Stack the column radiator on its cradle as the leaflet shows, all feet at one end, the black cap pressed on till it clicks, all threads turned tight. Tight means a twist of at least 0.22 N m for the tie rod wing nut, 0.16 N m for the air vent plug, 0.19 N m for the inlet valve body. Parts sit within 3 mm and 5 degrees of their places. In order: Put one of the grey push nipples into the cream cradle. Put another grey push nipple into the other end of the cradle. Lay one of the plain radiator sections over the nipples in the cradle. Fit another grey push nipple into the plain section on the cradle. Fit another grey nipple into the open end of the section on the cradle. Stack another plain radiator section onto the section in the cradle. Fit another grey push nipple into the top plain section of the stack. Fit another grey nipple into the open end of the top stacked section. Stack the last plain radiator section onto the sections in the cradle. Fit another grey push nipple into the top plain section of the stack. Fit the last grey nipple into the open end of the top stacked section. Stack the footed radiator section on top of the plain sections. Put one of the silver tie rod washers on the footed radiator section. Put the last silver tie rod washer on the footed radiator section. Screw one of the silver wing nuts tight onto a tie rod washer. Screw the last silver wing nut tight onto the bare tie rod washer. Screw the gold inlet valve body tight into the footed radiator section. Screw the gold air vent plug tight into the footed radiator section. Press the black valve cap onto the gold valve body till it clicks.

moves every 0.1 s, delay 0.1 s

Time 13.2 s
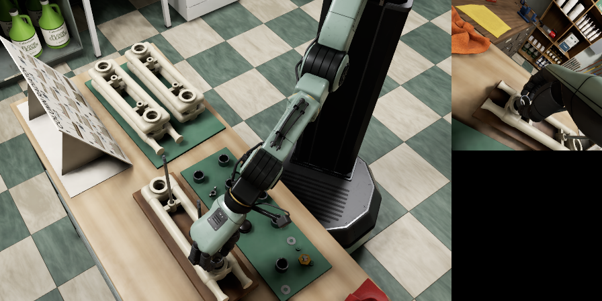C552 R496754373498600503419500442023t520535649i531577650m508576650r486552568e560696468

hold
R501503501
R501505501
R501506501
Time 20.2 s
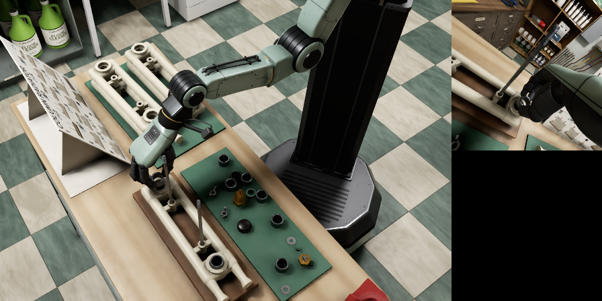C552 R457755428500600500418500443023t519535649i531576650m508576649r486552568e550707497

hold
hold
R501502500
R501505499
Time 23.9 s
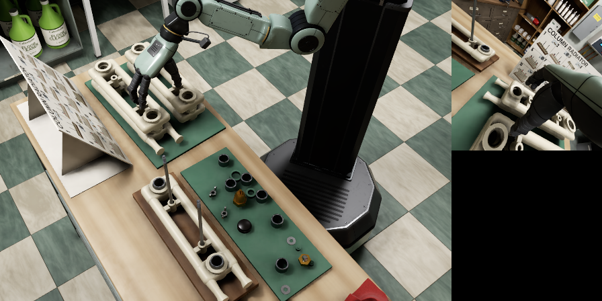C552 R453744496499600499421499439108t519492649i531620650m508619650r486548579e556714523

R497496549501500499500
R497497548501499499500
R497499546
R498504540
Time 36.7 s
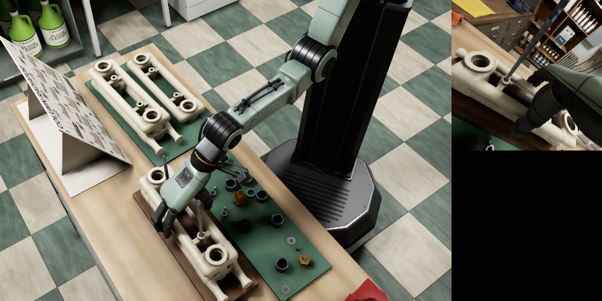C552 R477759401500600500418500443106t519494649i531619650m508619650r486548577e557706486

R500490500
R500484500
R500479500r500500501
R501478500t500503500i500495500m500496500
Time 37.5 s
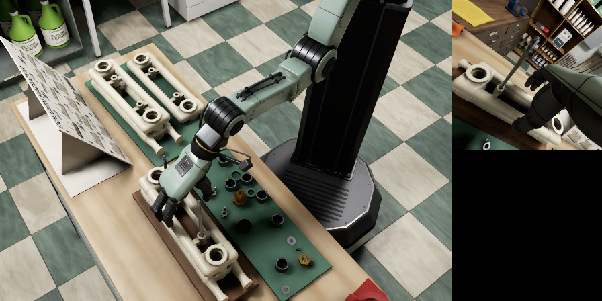C552 R479747401500600500418500443089t520501649i531609650m508610649r486548580e557706486

R537493507t500511500i500489500m500489500
R543496504500501500500t500510500i500489500m500490500
R544499499500501500500t500509500i500489500m500490500
R543502492t500509500i500495500m500495500
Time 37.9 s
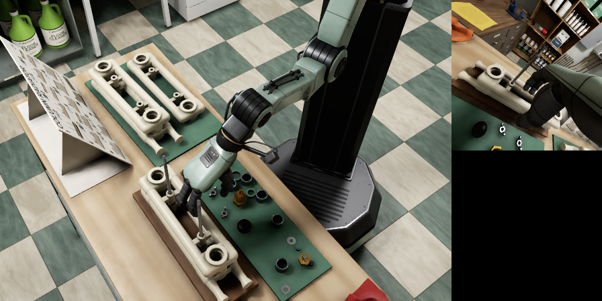C552 R494743404498600499417498445063t520514649i531595650m508597650r486548580e566711491

R541503485501500500500t500508500i500496500m500495500
R538506479t500503500m500496500
R536509474501499500500t500499500i500499500m500500501
R534511472501498500500t500508498i499495499m500496499r500501498
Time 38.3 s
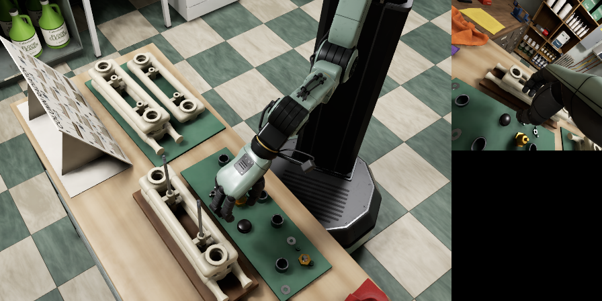C552 R512745398497600500416498445046t520523649i531588650m508589650r486548580e574713492

R532512472501498499500t500501500i500499500m500499500r500501500
R530514472501499499500t500506499i500498500m500496499r500500499
R530516472501499500500t500497501i500502501m500501501r500500501
R527518474501499500500
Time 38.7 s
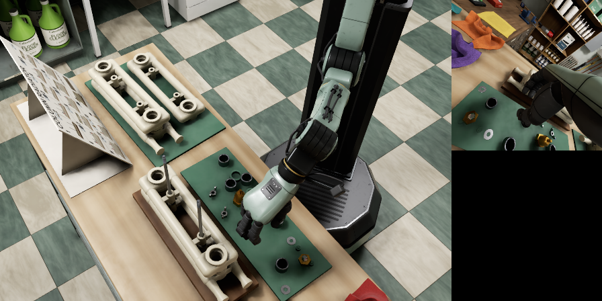C552 R526750386498600502417499444041t520526648i531586650m508587649r486549579e578711485

R522520479r500500501
R515519487t500499500
R507517495
R501512499
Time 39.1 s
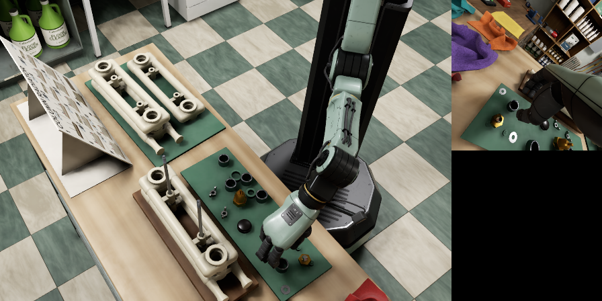C552 R536759377497600503418500443044t520525649i530587650m508588650r486549580e580709479

hold
R500501500500499500500
hold
hold
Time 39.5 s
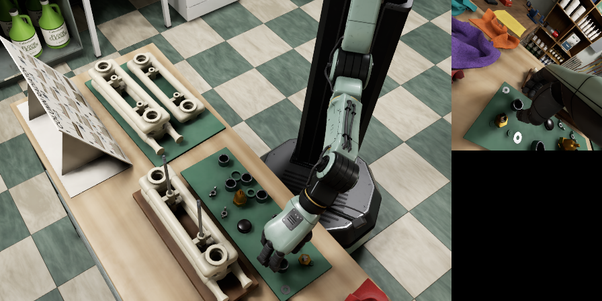C552 R536762377498600503418500442044t520524649i530587650m508588650r486549580e580709479

R499509500
R499517500
R499520500
R500517499t500502500i500497500m500498500
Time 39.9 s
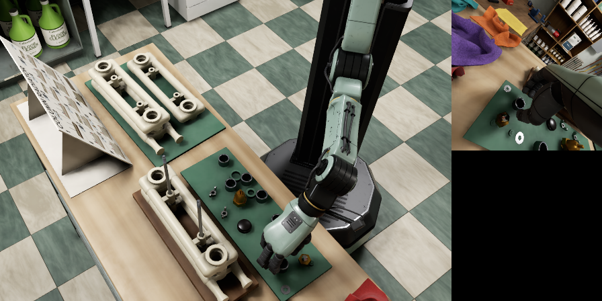C552 R536766377498600503418500442044t520524649i530587650m508588650r486549580e580709479

R500510500t500506500i500494500m500494500
R500504500i500494500
Rt500505500i500494500m500494500
Rt500504500i500494500m500494500
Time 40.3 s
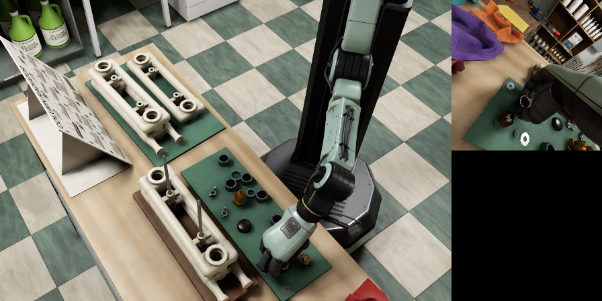C552 R536771376498600503418500442034t520529649i530582650m508583650r486549580e580708479

Rt500504500i500494500m500494500
Rt500505500i500494500m500494500
Rt500500499i500499500m500494500
Rt500507498i500496498m500497498r500500499
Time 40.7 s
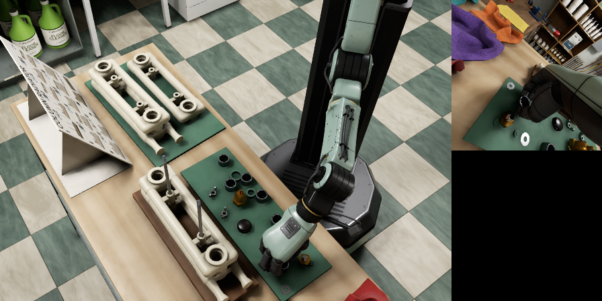C552 R536771376498600503418500442025t520532649i531576651m508576651r486549580e580708479

Rt501515496i499493497m500495497r500500496
Rt501516496
Rr500500496
R500498500m499494498r500500497
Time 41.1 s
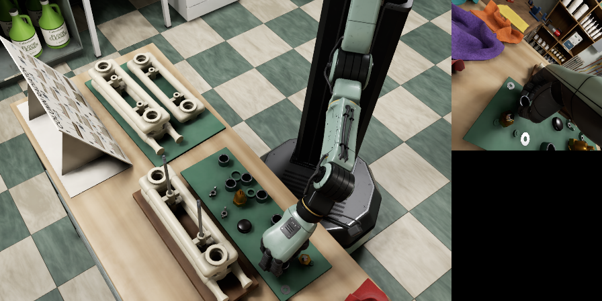C552 R536771376498600503418500442023t520533648i531576650m508575650r486549577e580709479

R499489500t501513497i499493498r500500497
R496479499r500501497
R488470497
R480464496r500501497
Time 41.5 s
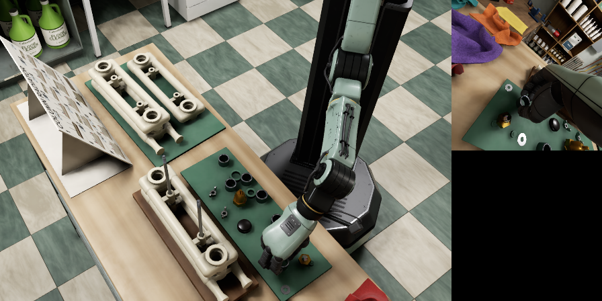C552 R535766376498600503418500442023t520533648i531576650m508575650r486549573e580708479

R473461494t501514497i499492498m500494497r500501497
R468462494r500501497
R463465495t501515496m500493497r500501498
R459470497r500501498
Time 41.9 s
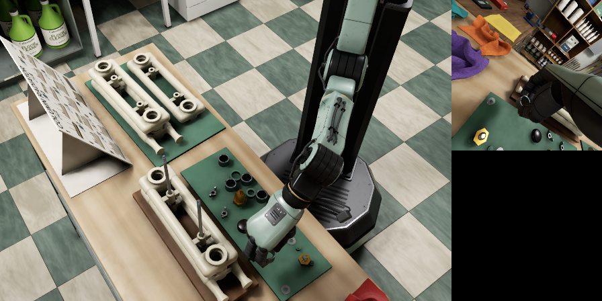C552 R524750374498600503418500442023t520533649i531576650m508575650r486550569e575705474

R456476499
R455483500t501516496i498492498
R459493501t501517495i498491497
R468502501t501518495m500492497
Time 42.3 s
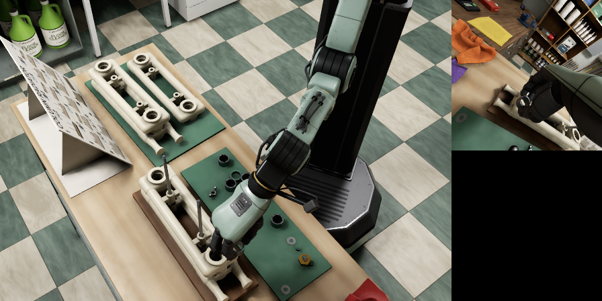C552 R505740373498600503419500442023t520534648i531576650m508575650r486551567e565699469

R482509501t501519495i498490497
R494512501
R500508500
R501503500
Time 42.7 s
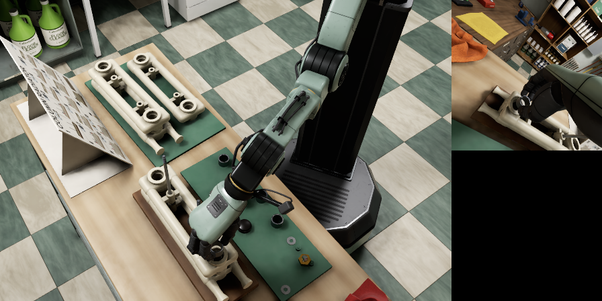C552 R496743373498600503419500442023t520534648i531576650m508575650r486551567e560696467

hold
hold
hold
R500500500
R500501499
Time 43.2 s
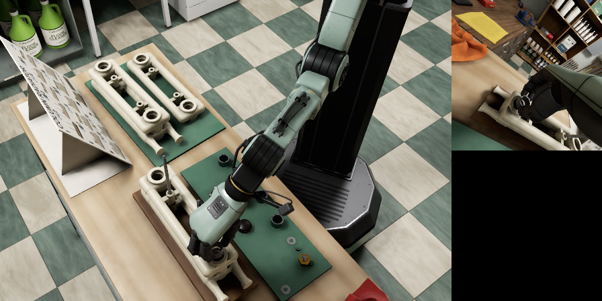C552 R496743373498600503418500442023t520534648i530576650m508575650r486551567e560696468

hold
hold
R499502500
R499504500
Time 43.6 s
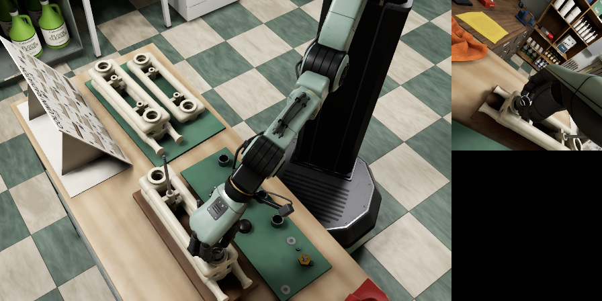C552 R496744373498600503418500442023t520534648i530576650m508575650r486551567e560696467

R500505500
R500506500
R500507500
R500506500
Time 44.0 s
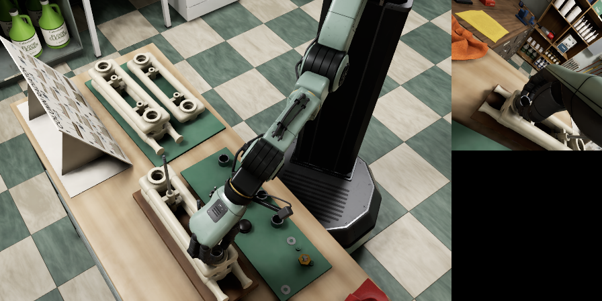C552 R496746373498600503418500442023t520534648i530576650m508575650r486551567e560696467

hold
hold
hold
R500500500
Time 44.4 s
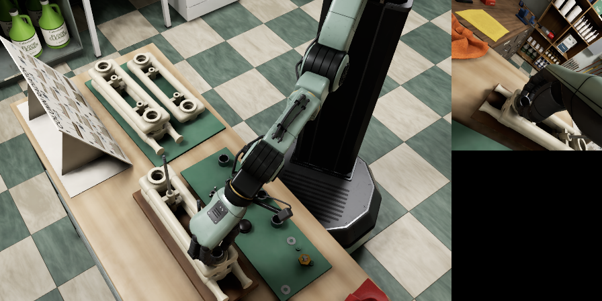C552 R496748373498600503418500442023t519534649i530575650m508575650r486551567e560696468

Rt501514496i499493498m500494498
R500500500t500505499i500498499m500498499
R499501499t500499500i500501500m500501500
hold
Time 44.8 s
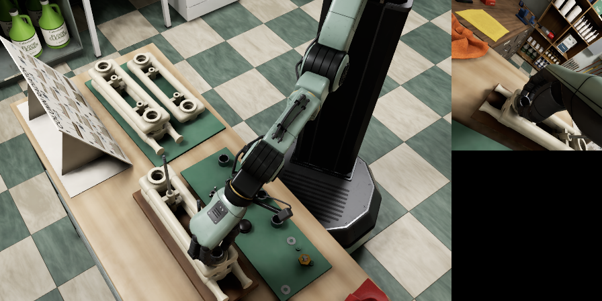C552 R496748373498600503418500442024t519533649i531576650m508576650r486551567e560696468

Rt500499500i500501500m500501500
Ri500501500m500501500
R501498500t500498500i500503500m500503500
R503491501t500494500i500507500m500508500r500499504
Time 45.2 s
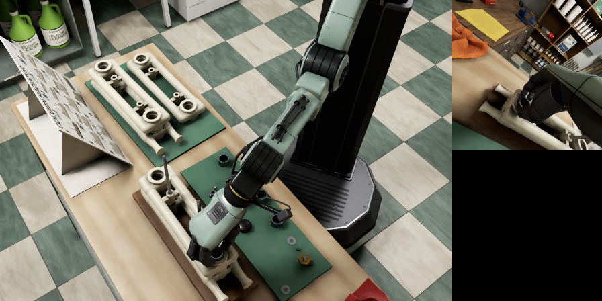C552 R496748372498600503418500442028t519531649i531577650m508577650r486551567e560696467

R507485503t500499500i500502500m500503500r500498506
R519485508t500498500i500504500m500504500r500497507
R531489515t500496500i500505500m500505500r500499506
R538498524500500500500t500496500i500506500r500499506
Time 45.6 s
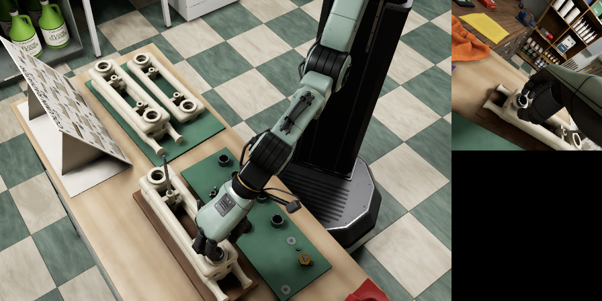C552 R501742375497600503418499442036t519528649i531583650m508583650r486549574e563698469

R540506532t500498500
R539514536500500499500
R536518537499500498500r500500501
R534521537
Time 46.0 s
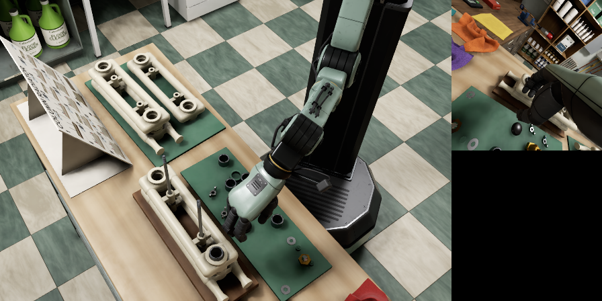C552 R518745389497600501418499442044t519524649i531588650m508588650r486548579e573709483

R533522535500500498500
R531525532
R526526527500500498500
R516525517
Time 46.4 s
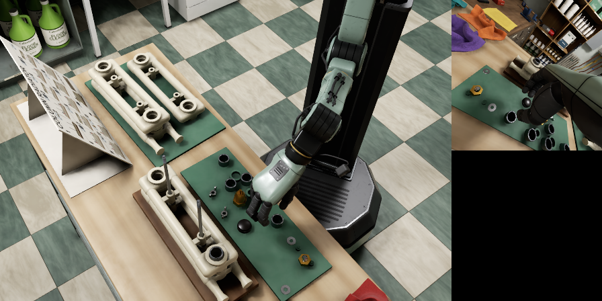C552 R532755404499600500418499442044t519525649i531588650m508588650r486548579e583717502

R507521507
R501512502
R500504500500500500500
hold
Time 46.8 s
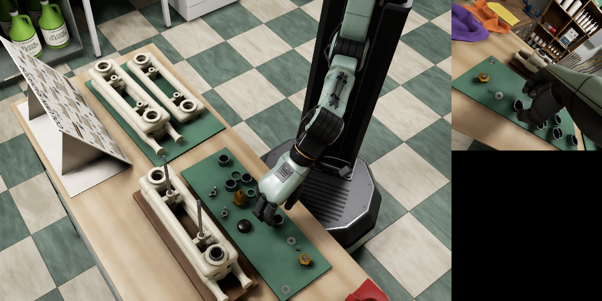C552 R535762407500600500418500442044t519525649i531588650m508588650r486548579e585719508

hold
R500509501
R500517500
R500519500
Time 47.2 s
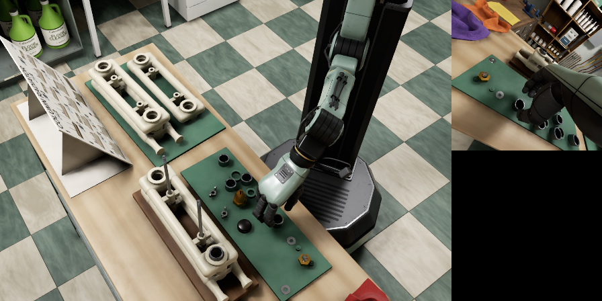C552 R535765407500600500418500442044t519525649i531588650m508588650r486548579e586719508

R500516500t500502500i500498500m500498500
R500510501t500506500i500495500m500495500
R500504501i500495500m500495500
R500501500t500505500i500495500m500495500
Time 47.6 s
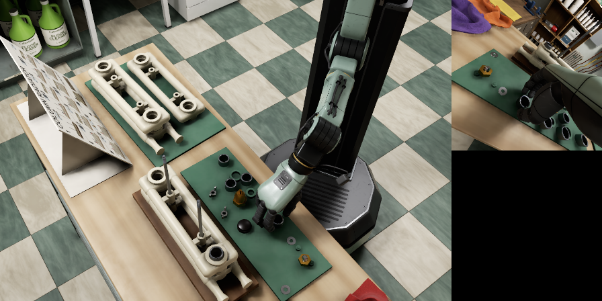C552 R535771407500600500418500442037t519528649i531584650m508584650r486548579e586719509

Rt500504500i500495500m500495500
Rt500504500i500495500m500495500
Rt500505500i500495500m500495500
Rt501500500i500495500m500495500
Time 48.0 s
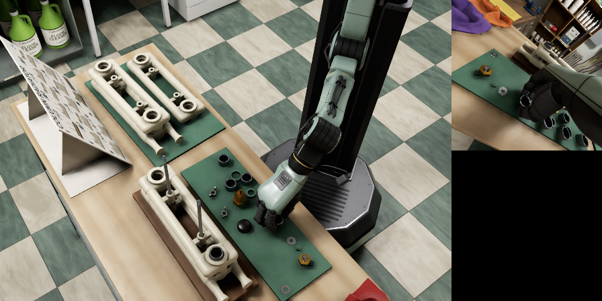C552 R535771407500600500418500442027t519533649i531579650m508579650r486548579e586719509

Rt501504499i500498499m500498499
Rt501512497i499496499m500496498r500501498
Rt502520495i499493498m499494497r500500496
Rt502520494i499491497m499492496
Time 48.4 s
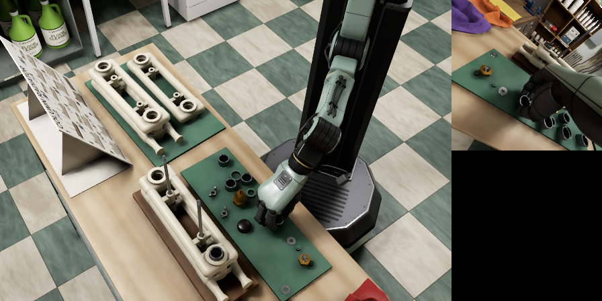C552 R535771407500600500418500442024t519534649i531578650m508577650r486549578e586719509

R500498500t502519495i499489497m500490497r500500497
R498490501i498489497r500500497
R494480502m500491497r500500497
R482474505500501500500r500501497
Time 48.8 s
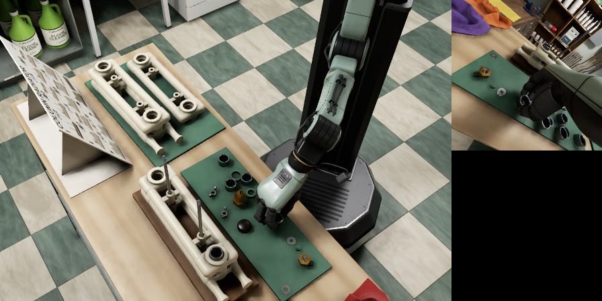C552 R534768407500600500418500442023t519535649i531577650m508576650r486549574e586719509

R470471509r500501497
R461472512
R457474514499500500500r500501497
R455477516
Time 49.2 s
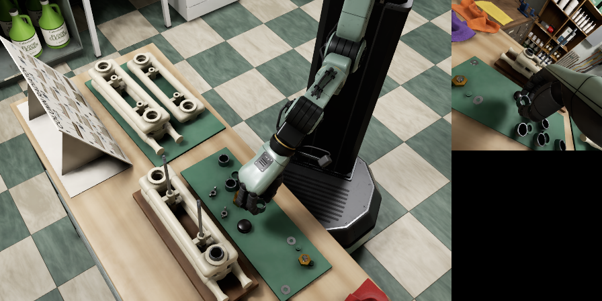C552 R520756411500600500418500443022t519535649i531577650m508576650r486550570e583718507

R455479519500501501500
R456482522r500502499
R456484524500501501500
R456487525
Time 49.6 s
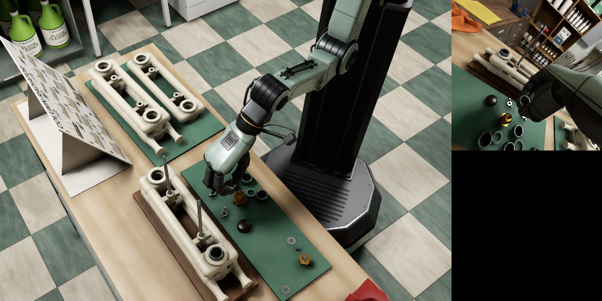C552 R501747420500600499417499444022t519535649i531577650m508576650r486551568e576717505

R455487524
R454488522
R453488517
R452489509
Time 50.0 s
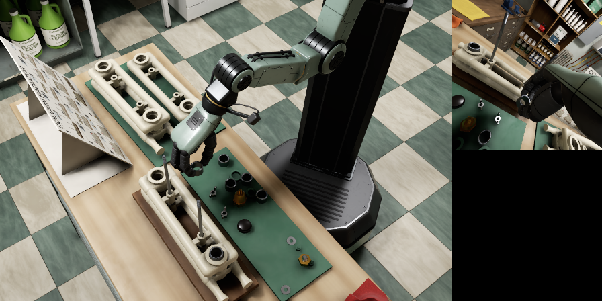C552 R480742430500600499417499444022t519535649i531577650m508576650r486552568e567715504

R451491500501500500500
R457496494501499500500
R467502492
R481509494
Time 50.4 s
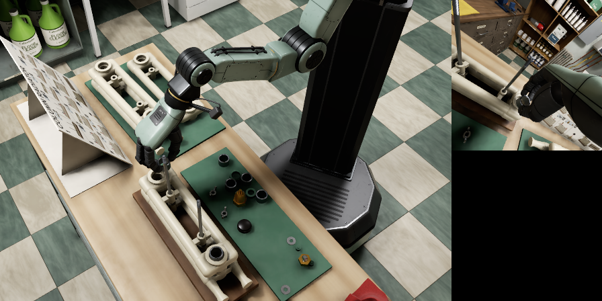C552 R461739429501600500418501443022t519535649i531577650m508576650r486552568e552708498

R493513497500500501500
R500509499
hold
hold
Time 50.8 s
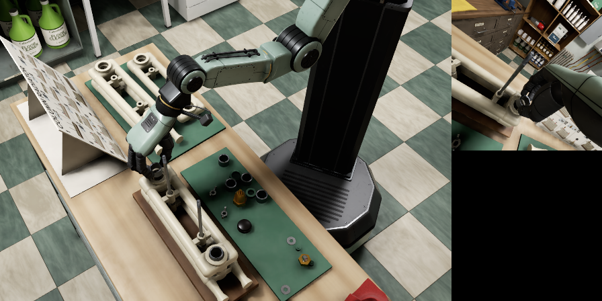C552 R457743428501600500418500443022t519535649i531577650m508576650r486552568e548706496

R501501500
hold
hold
R500502500
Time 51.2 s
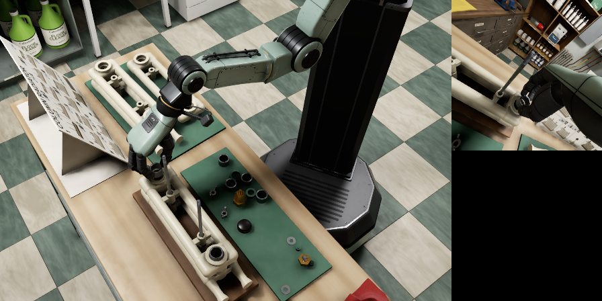C552 R457744428500600500418500443022t519535649i531577650m508576650r486552568e549706496

R500505500
R500506500
R500506500
R500506500
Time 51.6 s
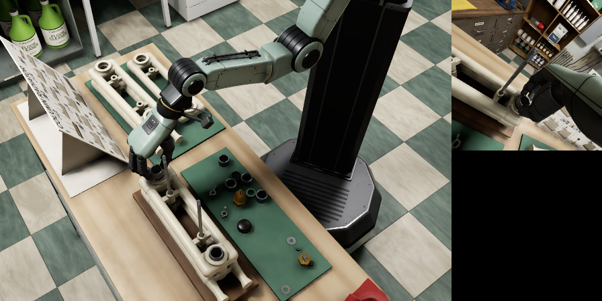C552 R457746428500600500418500443022t519535649i531577650m508576650r486552568e549706497

R501506500
hold
hold
hold
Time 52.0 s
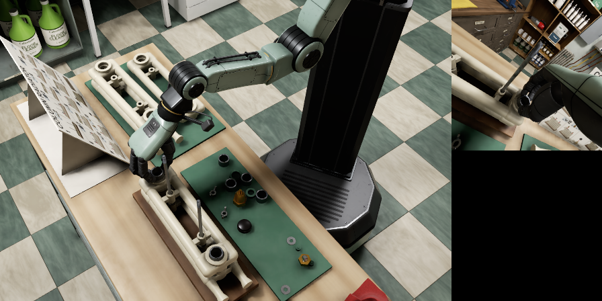C552 R457748428500600500418500443022t519535649i531577650m508576650r486552568e549707497

hold
R500500500t501514496i499492497m500494497
R500501500t500505499i500497499m500498499
Rt500499500i500501500m500501500
hold
Ri499501500m500501500
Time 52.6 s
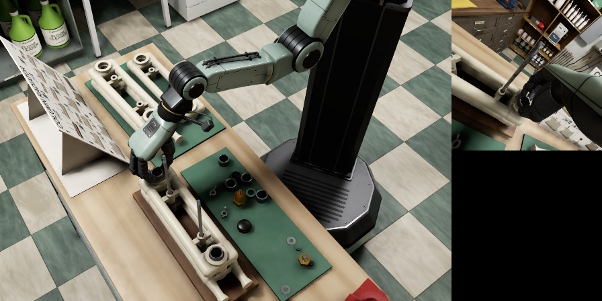C552 R457748428500600500418500443025t519533649i532578650m508577650r486552568e549707497

R500498500t501500500i500501500m500501500
R500492501t500497500i500503500m500503500
R499487503t500498500i500502500m500502500r500500501
R496486511t500496500i500504500m500505500r500498503
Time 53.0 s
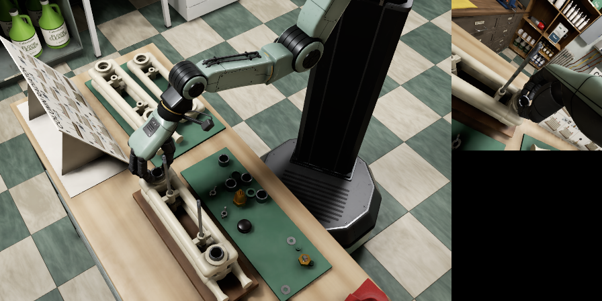C552 R457747428500600500418500443028t519532649i531580650m508579650r486552568e549707497

R493488520500499500500t500494500i500506500m500507500r500497507
R489491530t500491500i500509500m500509500r500497508
R487495537500499500500t500490500i500510500m500510500r500499507
R485498540t500489500i500511500m500511500r500499505
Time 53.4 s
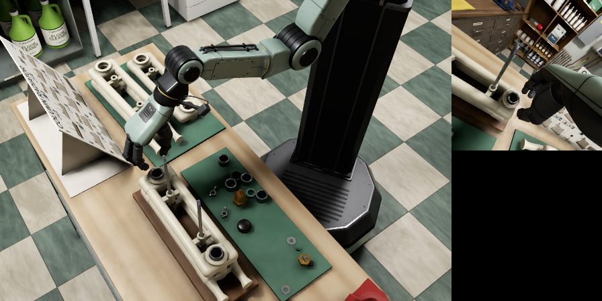C552 R454741437500600499418499442042t519525649i531587650m508587650r486549574e548707500

R485499540501498499500t500489500i500511500m500511500r500500503
R485500540t500489500i500511500m500511500
R485500540500499500500t500489500i500510500m500511500
R485500540500499500500t500489500i500510500m500511500
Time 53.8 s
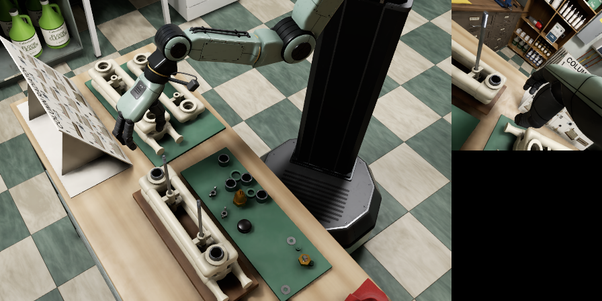C552 R447741454500600500420500440070t519512649i531601650m508601650r486549579e545707507

R485500540t500489500i500510500m500511500
R485500540500499500500t500489500i500511500m500510500
R485499540t500491500i499509500m500508500
R485499541501499500500
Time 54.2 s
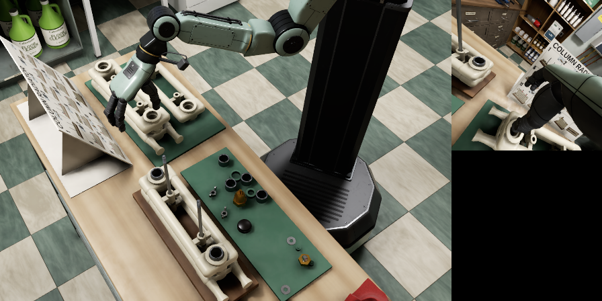C552 R441741472500600499421500439099t519497649i531615650m508615650r486549580e542707514

R485500541501498500500
R485501540
R485501540500499500500
R485502539
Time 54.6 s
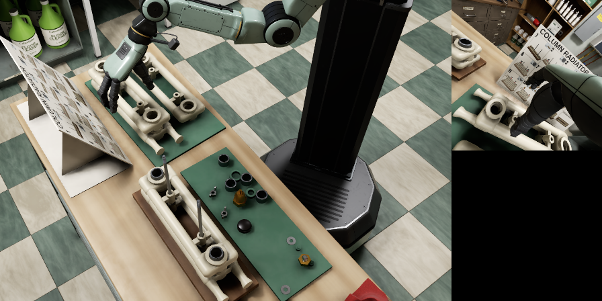C552 R434741490500600500422500437109t519492649i530620650m508619650r486549580e537704520

R486503537
R489507531501499500500
R492511523
R496513511
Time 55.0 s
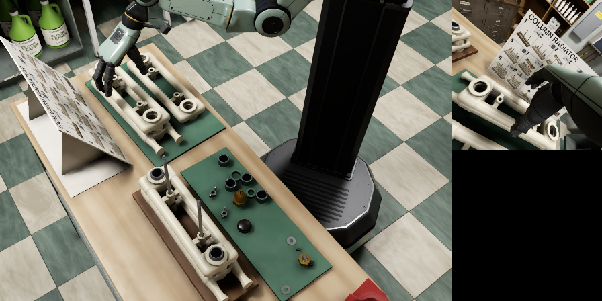C552 R428743506501600500423500436108t519492649i530620650m508619650r486549580e532701527

R499513503500500501500
R500508500
R501503500
hold
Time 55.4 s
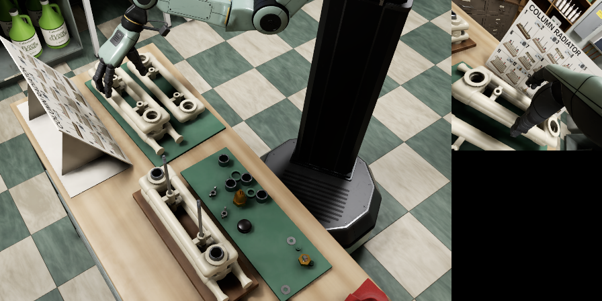C552 R426748509500600500423500436108t519492649i530620650m508619650r486549580e532701528

hold
R500510499
R500519499
R500524500
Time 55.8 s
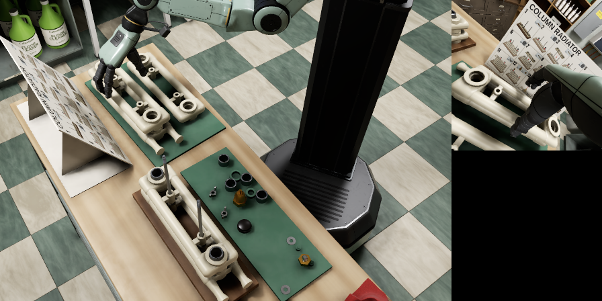C552 R427751508500600500423500436108t519492649i530620650m508619650r486549580e532701528

R500523500
R500521500
R501518500
R501510500
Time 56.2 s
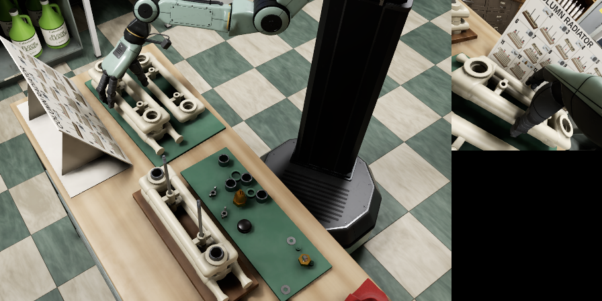C552 R426760508500600500423500436108t519492649i530620650m508619650r486549580e532701528

R500503500
hold
Rm500499500
Rt501504500i500496500m500496500
hold
